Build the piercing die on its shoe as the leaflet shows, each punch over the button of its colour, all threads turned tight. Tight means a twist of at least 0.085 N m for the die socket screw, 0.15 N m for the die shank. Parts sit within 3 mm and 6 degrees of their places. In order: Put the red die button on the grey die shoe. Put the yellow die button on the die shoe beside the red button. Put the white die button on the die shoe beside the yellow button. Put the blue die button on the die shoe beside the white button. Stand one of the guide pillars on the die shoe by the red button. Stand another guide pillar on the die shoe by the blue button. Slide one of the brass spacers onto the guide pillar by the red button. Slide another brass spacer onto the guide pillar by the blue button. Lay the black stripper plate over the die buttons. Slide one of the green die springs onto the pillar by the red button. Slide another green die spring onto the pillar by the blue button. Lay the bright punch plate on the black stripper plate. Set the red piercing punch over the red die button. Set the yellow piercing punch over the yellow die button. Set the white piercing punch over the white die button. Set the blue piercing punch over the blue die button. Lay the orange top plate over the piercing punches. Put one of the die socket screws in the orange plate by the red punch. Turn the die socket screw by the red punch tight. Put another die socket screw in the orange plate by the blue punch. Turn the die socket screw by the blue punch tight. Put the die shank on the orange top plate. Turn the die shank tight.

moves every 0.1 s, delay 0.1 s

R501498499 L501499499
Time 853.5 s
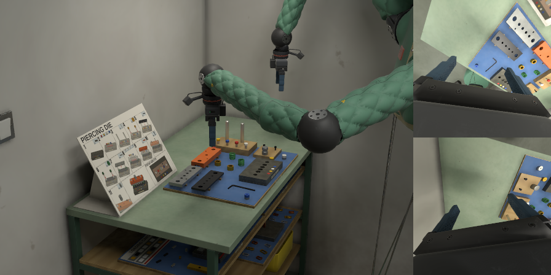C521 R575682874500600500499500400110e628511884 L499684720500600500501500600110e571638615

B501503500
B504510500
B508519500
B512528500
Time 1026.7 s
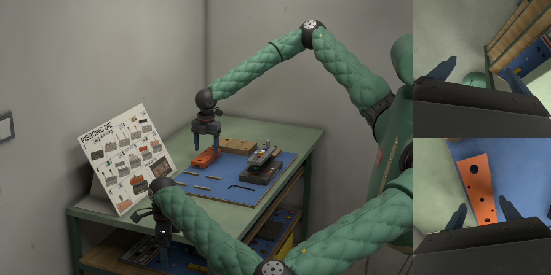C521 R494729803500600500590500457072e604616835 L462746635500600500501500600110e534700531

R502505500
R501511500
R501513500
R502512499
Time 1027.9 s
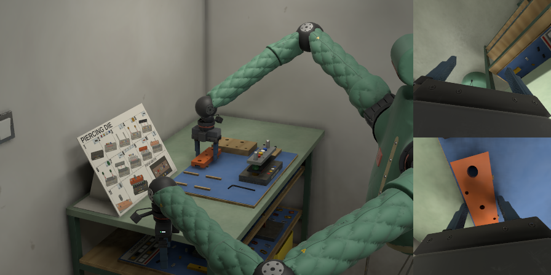C521 R495737804500600500590500457057e601618835 L462746635500600500501500600110e534700531

R502497499500500500490
R501497499500500500490
R501497499501500500490
hold
hold
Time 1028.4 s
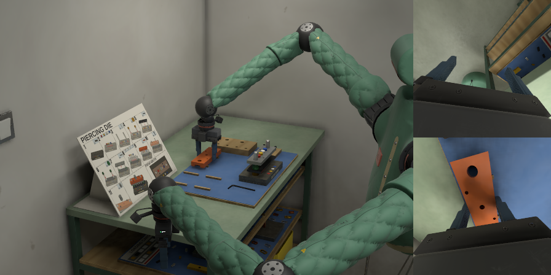C521 R495737804500600500590500457056e601618835 L462746636500600500501500600110e534700531

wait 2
R502492499
R503486499
R507474495
R514465490500500501500
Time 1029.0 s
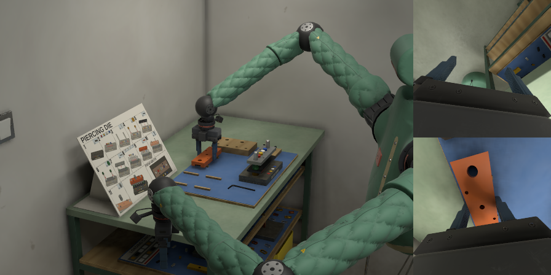C521 R495735804501600500590500457056e604617835 L462747636500600500501500600110e534700531

R527461483e519491503
R537466478e524493505
R543470474e526496506
R545473473e526498506
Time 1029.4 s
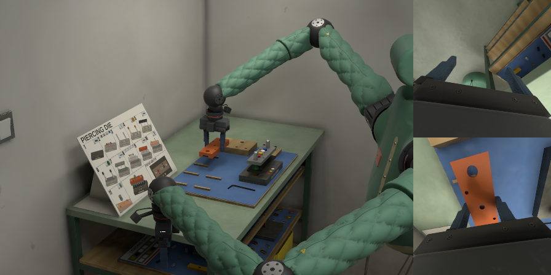C521 R507722796499600501590501457056e618615839 L462746635500600500501500600110e534700531

R544474473e525499505
R544474473e525499504
R544474473e524499503
R545473473e524497502
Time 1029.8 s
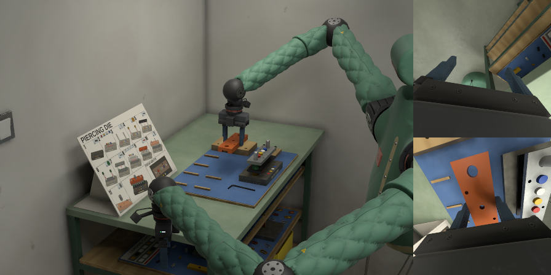C521 R523714786500600500590501457056e629615841 L462746636500600500501500600110e534700531

R544473473e522494500
R541477475e520492499
R534486480e512494498
R525495486e506497499
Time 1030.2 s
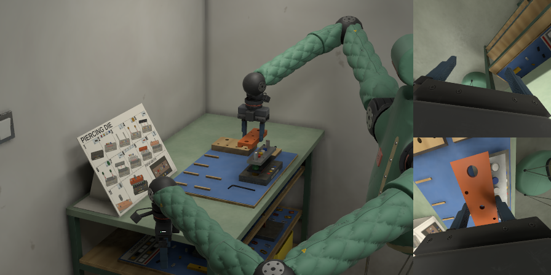C521 R542705774499600500590501457056e644613842 L462746635500600500501500600110e534700531

R514502492e497501500
R506505496e492504501
R502502499e491504501
Re493502500
